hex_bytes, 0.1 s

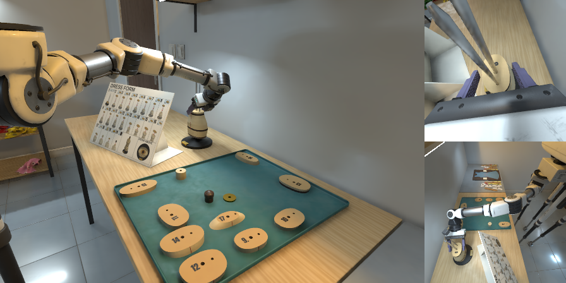R -66 285 1081, -46 64 61, 80 0 60, 72. Base. Camera 447, 1 37 93, 100 -2 0

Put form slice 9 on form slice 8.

7F47FD7EC80080080058F800800800
